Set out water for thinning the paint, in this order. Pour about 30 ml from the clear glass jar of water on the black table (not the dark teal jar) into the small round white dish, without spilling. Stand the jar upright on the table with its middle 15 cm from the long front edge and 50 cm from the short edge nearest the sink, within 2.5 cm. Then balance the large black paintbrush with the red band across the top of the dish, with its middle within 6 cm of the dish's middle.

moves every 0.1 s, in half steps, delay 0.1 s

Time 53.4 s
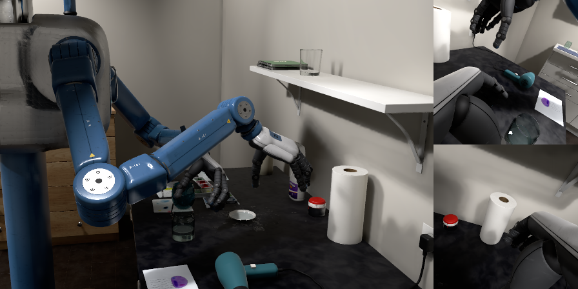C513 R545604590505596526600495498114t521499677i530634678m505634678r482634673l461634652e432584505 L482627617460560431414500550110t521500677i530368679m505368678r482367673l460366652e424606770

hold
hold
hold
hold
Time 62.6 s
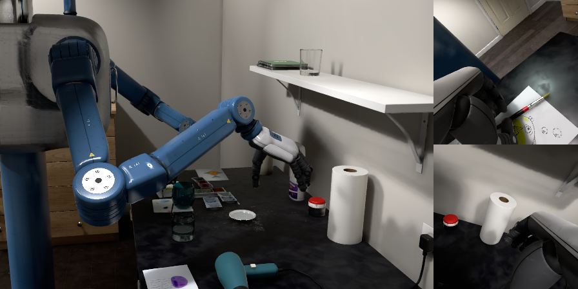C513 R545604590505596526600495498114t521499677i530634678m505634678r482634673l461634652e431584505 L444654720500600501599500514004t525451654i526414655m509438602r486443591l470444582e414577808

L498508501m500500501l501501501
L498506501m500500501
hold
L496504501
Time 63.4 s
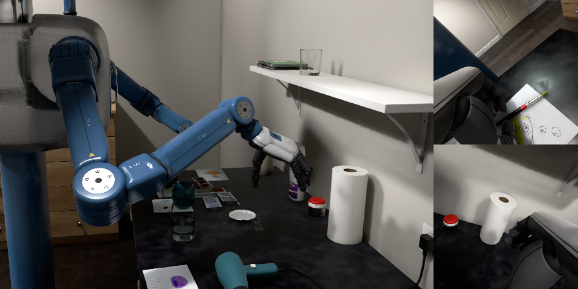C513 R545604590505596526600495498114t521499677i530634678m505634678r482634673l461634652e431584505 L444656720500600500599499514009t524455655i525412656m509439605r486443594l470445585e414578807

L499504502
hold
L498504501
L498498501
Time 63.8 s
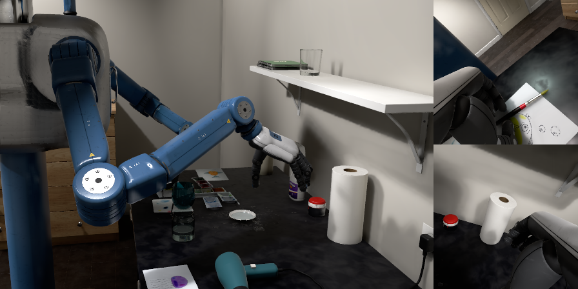C513 R545604590505596526600495498114t521499677i530634678m505633678r482634673l461634652e431584505 L444657720500600500599500514009t524455655i525412656m509439605r486443594l470445585e414578807

hold
hold
hold
hold
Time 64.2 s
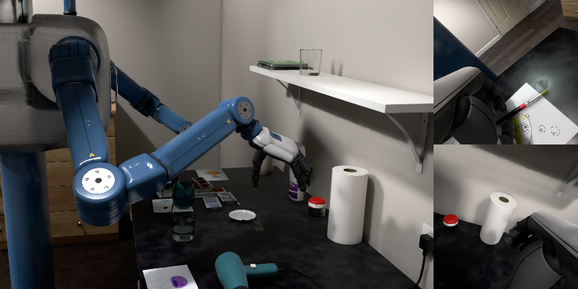C513 R545604590505596526600495498114t521499677i530634678m505634678r482634673l461634652e431584505 L444657720500600501599500514009t524455655i525412656m509439605r486443594l470445585e414578807

hold
hold
L498496501t500498500i500502500
Lt500495500i501505500
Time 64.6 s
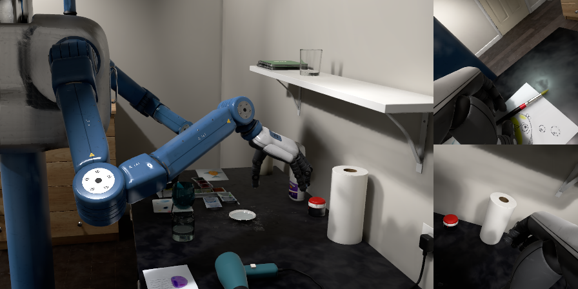C513 R545604590505596526600495498114t521499677i530634678m505634678r482634673l461634652e431584505 L444657720500600501599499514009t524455655i525412656m509439605r486443594l470445585e414578807

hold
Lt500496500i501505500
Li500505500
Lt500498500i500505500
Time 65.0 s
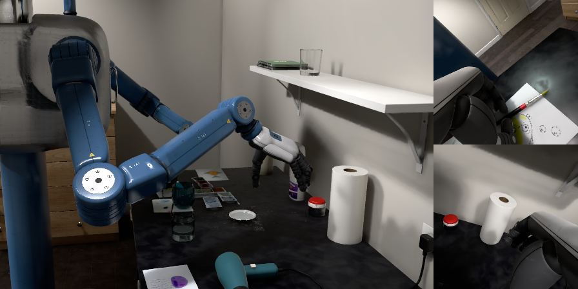C513 R545604590505596526600495498114t521499677i530634678m505633678r482634673l461634652e431584505 L444657720500600501599499514001t525450655i526416657m509439605r486443594l470445585e414578807

Lt500497500i500505500
Lt500496500i501505500
Lt500496500i501505500
Lt500501500i500501500
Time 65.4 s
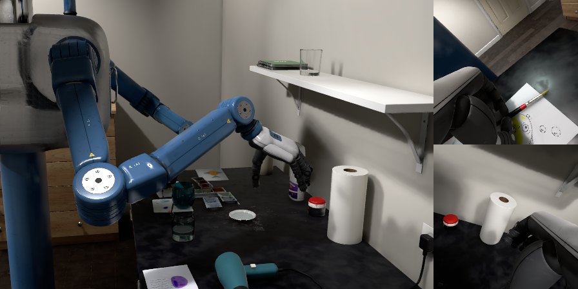C513 R545604590505596526600495498114t521499677i530634678m505634678r482634673l461634652e431584505 L444657720500600501599499514000t525447655i526422657m509439605r486443594l470445585e414578807

Lt500499498i500502498r500500499l500500499
Lt500497497i500503497m500500496r500499496l500499497
Lr500500496l501500496
L496494501t501495498i501504498m500500495r500500496l501499496
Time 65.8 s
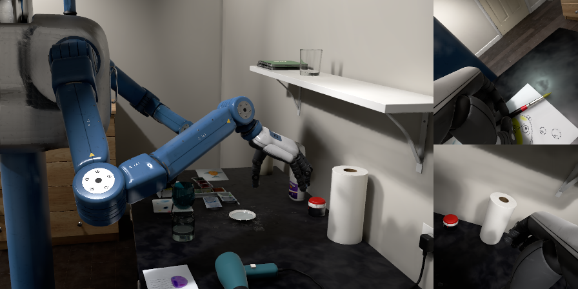C513 R545604590505596526600495498114t521499677i530634678m505634678r482634673l461634652e431584505 L444657720500600501599499514000t524447654i526423656m509439604r486443592l470445584e414578807

L496486501i501505498m500500495r500500496l501499496
L498478501t501494498r500500496l501499496
L499476502m500500496r500499496
L501472502m500500496r500499496l500499497
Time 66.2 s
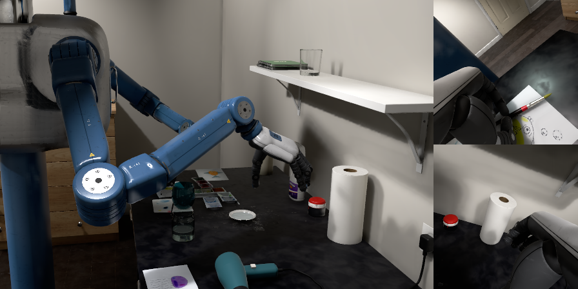C513 R545604590505596526600495498114t521499677i530634678m505634678r482634673l461634652e431584505 L443655720501600501599499514000t524447654i526423657m509438598r486443587l470443578e414577808

L500470500
L498478501m500500496r499499496l500499497
hold
Lm500499497r499499497l500499498
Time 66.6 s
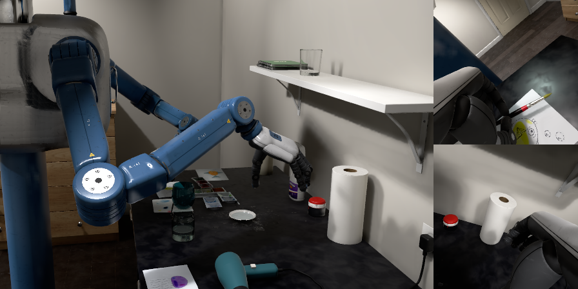C513 R545604590505596526600495498114t521499677i530634678m505633678r482634673l461634652e431584505 L444649720501600500599499514000t524447654i526423657m509438593r486442583l470442575e415576809

L498500501
Lm500498498r500498499l500499499
hold
hold
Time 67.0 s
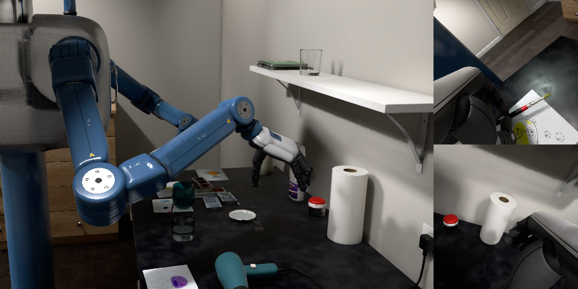C513 R545604590505596526600495498114t521499677i530634678m505634678r482634673l461634652e431584505 L443649720500600500599499514000t524447654i526423657m509437590r486441580l469441573e415576808

L498500501r499498499
hold
hold
L498498501
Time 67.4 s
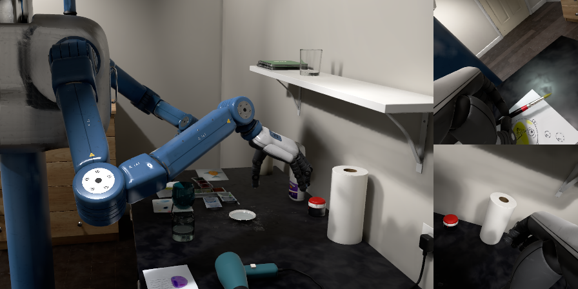C513 R545604590505596526600495498114t521499677i530634678m505634678r482634673l461634652e431584505 L443650720500600501599500514000t524447654i526423657m509436589r485439579l469441573e415576808

hold
hold
hold
hold
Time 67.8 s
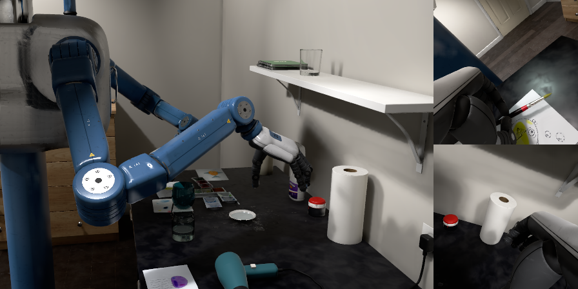C513 R545604590505596526600495498114t521499677i530634678m505634678r482634673l461634652e431584505 L443650720500600501599499514000t524447654i526423657m509436589r485439579l469441572e415576808

hold
hold
hold
hold
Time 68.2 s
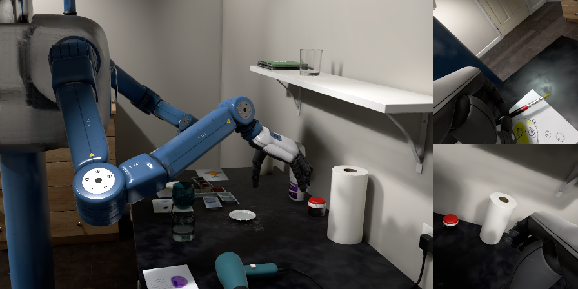C513 R545604590505596526600495498114t521499677i530634678m505633678r482634673l461634652e431584505 L443650720500600501599499514000t524447654i526423657m509436589r485439579l469441572e415576808

hold
hold
hold
hold
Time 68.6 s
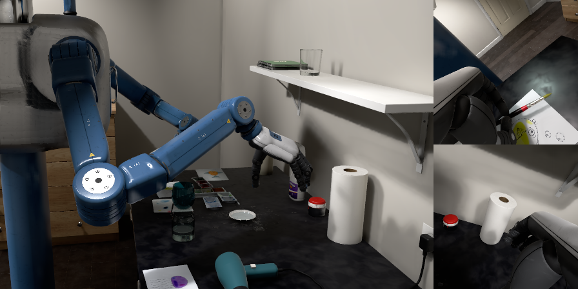C513 R545604590505596526600495498114t521499677i530634678m505634678r482634673l461634652e431584505 L443650720500600501599499514000t524447654i526423657m509436589r485439579l469441572e415576808

hold
hold
hold
hold
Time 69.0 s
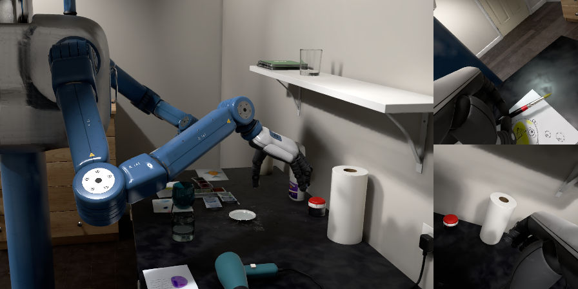C513 R545604590505596526600495498114t521499677i530634678m505633678r482634673l461634652e431584505 L443650720500600501599499514000t524447654i526423657m509436589r485439579l469441572e415576808

hold
hold
hold
hold
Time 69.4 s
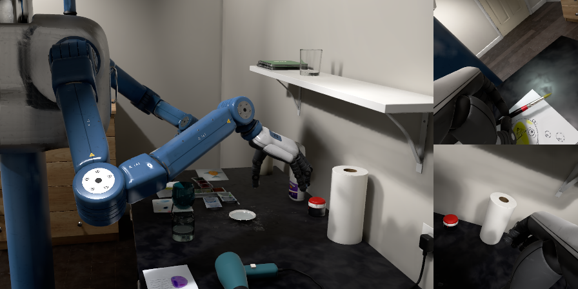C513 R545604590505596526600495498114t521499677i530634678m505634678r482634673l461634652e431584505 L443650720500600501599499514000t524447654i526423657m509436589r485439579l469441572e415576808

hold
hold
hold
hold
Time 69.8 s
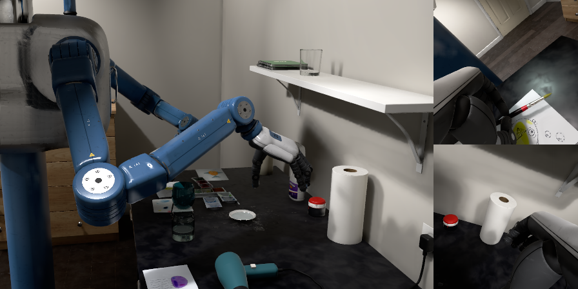C513 R545604590505596526600495498114t521499677i530634678m505634678r482634673l461634652e431584505 L443650720500600501599499514000t524447654i526423657m509436589r485439579l469441572e415576808

hold
hold
hold
hold
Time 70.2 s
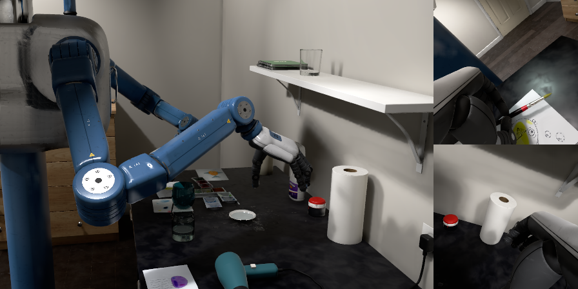C513 R545604590505596526600495498114t521499677i530634678m505634678r482634673l461634652e431584505 L443650720500600501599499514000t524447654i526423657m509436589r485439579l469441572e415576808

hold
hold
hold
hold
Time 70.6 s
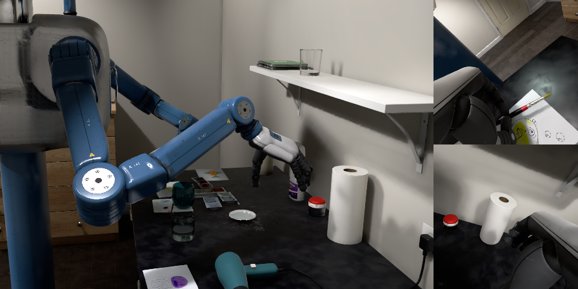C513 R545604590505596526600495498114t521499677i530634678m505634678r482634673l461634652e431584505 L443650720500600501599499514000t524447654i526423657m509436589r485439579l469441572e415576808

hold
hold
hold
hold
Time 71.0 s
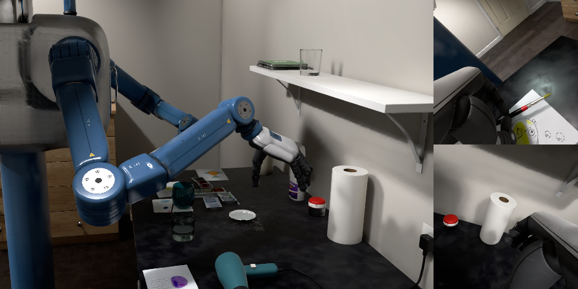C513 R545604590505596526600495498114t521499677i530634678m505633678r482634673l461634652e431584505 L443650720500600501599499514000t524447654i526423657m509436589r485439579l469441572e415576808

hold
hold
hold
hold
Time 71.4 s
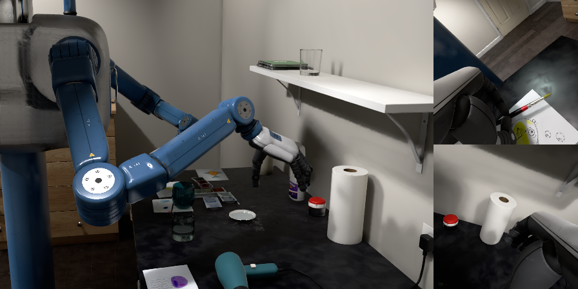C513 R545604590505596526600495498114t521499677i530634678m505633678r482634673l461634652e431584505 L443650720500600501599499514000t524447654i526423657m509436589r485439579l469441572e415576808

hold
hold
L501488498500498500500
L505476495
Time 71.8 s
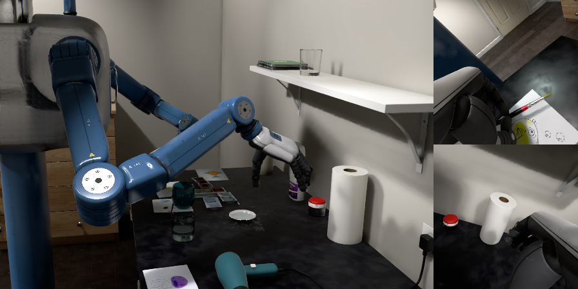C513 R545604590505596526600495498114t521499677i530634678m505634678r482634673l461634652e431584505 L443650720500600501599499514000t524447654i526423657m509436589r485439579l469441572e415576808

L510458491500494500500
L515442486500492500500
L526424476498488501500
L538416464498486501500
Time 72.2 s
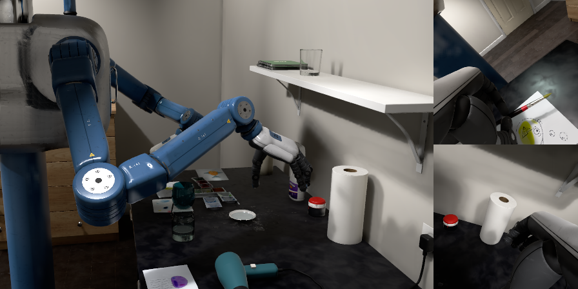C513 R545604590505596526600495498114t521499677i530634678m505634678r482634673l461634652e431584505 L446642718500600501598500517000t524447654i526423657m509436589r485439579l469441572e417574808

L548418455500482500500
L556426447500480500500
L564440440500476500500
L569452435500474500500e566494454
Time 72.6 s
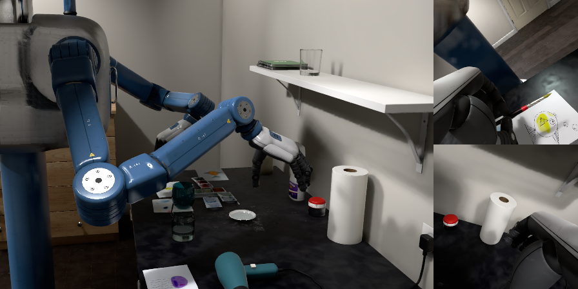C513 R545604590505596526600495498114t521499677i530634678m505633678r482634673l461634652e431584505 L455625709500600500596500529000t524447654i526423657m509436589r485439579l469441572e427571804

L574468429500474500500e565496449
L577480426498474499500
L579490426498474499500
L577496426497474497500
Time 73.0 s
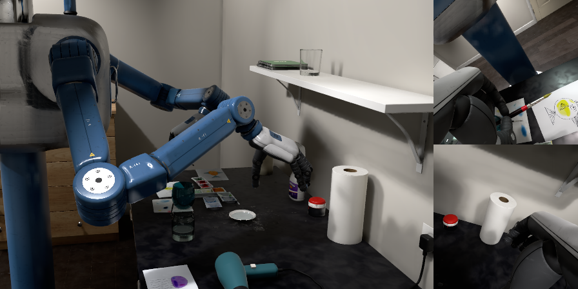C513 R545604590506596526600495498114t521499677i530634678m505634678r482634673l461634652e431584505 L470618695499600501589501546000t524447654i526423657m509436589r485439579l469441572e440571793

L579498426499474496500
L579500426499476496500
L576504425499476496500
L576512425497476497500
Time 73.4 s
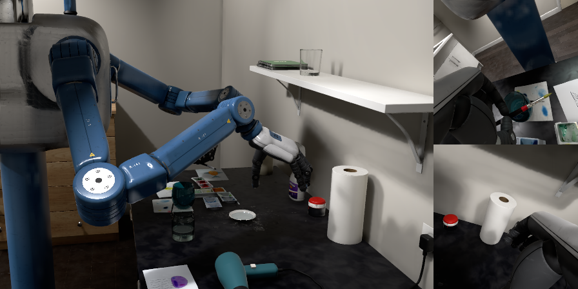C513 R545604590505596526600495498114t521499677i530634678m505634678r482634673l461634652e431584505 L487618679498600501579501561000t524447654i526423657m509436589r485439579l469441572e451572780

L575520427497476497500e538504435
L576528429498478494500
L572538432498480494500
L567548435498482494500
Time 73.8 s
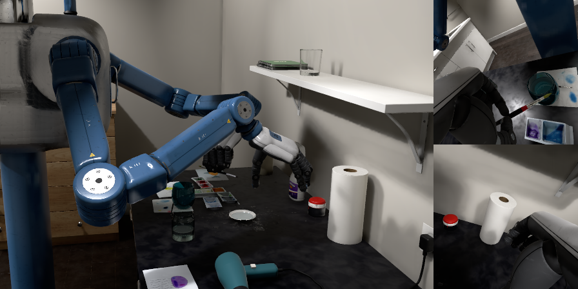C513 R545604590505596526600495498114t521499677i530634678m505634678r482634673l461634652e431584505 L503622664498600501568501574000t524447654i526423657m509436589r485439579l469441572e459573766

L562558441499484496500
L557562444499486496500
L547560454498488494500
L537554463498492494500
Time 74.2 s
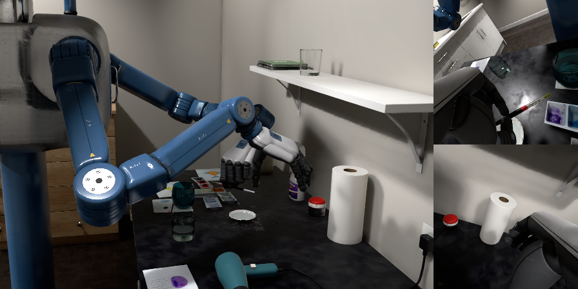C513 R545604590505596526600495498114t521499677i530634678m505633678r482634673l461634652e431584505 L516633651497600501559501581000t524447654i526423657m509436589r485439579l469441572e464576751

L528546473498494494500
L521540479
L515530486499498496500
L509518489
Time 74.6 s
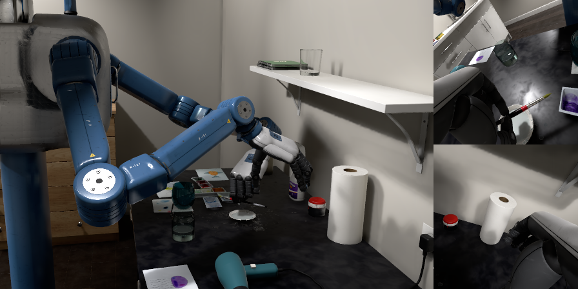C513 R545604590505596526600495498114t521499677i530634678m505634678r482634673l461634652e431584505 L523643645499600500555501583000t524447654i526423657m509436589r485439579l469441572e465578742

hold
hold
L497500503499498498500
hold
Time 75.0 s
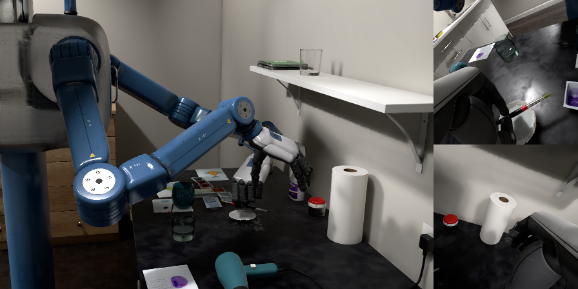C513 R545604590505596526600495498114t521499677i530634678m505633678r482634673l461634652e431584505 L525645643499600500555501584000t524447654i526423657m509436589r485439579l469441572e465579739

hold
L498496501
hold
hold
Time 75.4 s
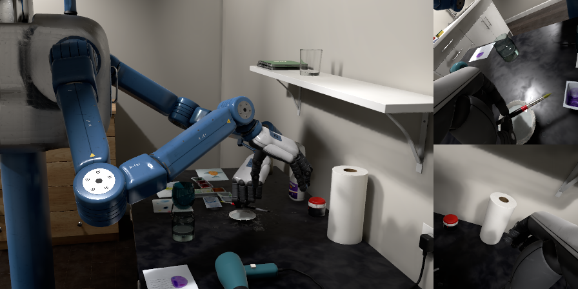C513 R545604590505596526600495498114t521499677i530634678m505634678r482634673l461634652e431584505 L525646643500600500554500584000t524447654i526423657m509436589r485439579l469441572e465579740

L499494502
hold
hold
hold
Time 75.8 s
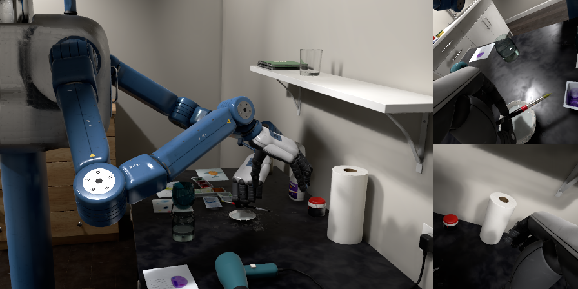C513 R545604590505596526600495498114t521499677i530634678m505633678r482634673l461634652e431584505 L525645643500600500554500584000t524447654i526423657m509436589r485439579l469441572e465579740

hold
hold
hold
hold
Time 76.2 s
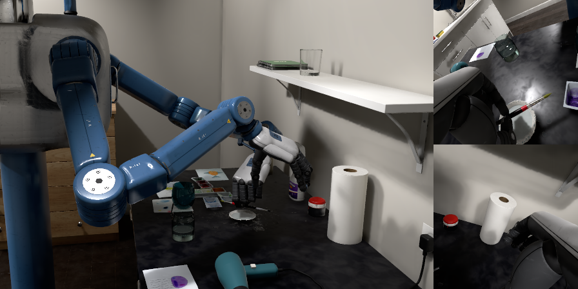C513 R545604590505596526600495498114t521499677i530634678m505634678r482634673l461634652e431584505 L525645643500600500554500584000t524447654i526423657m509436589r485439579l469441572e465579740

hold
hold
hold
Lt502495498i501505497
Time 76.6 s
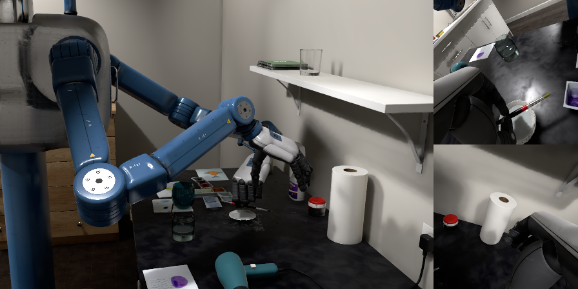C513 R545604590505596526600495498114t521499677i530634678m505634678r482634673l461634652e431584505 L525645643500600500554500584000t524447654i526423657m509436589r485439579l469441572e465579740

hold
L496500501e507494494
L496506501
L496514501
